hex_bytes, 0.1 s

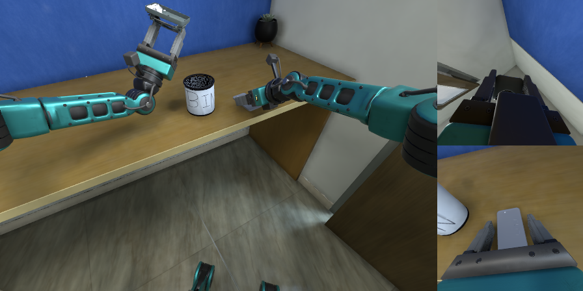R 101 353 580, -44 57 70, 84 0 54, 71. L -129 144 578, 38 -66 65, -93 -29 25, 59. Camera 371, 0 71 70, 100 0 0

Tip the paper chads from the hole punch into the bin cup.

8057FC7FB8008008003708008008008017FA8197A2
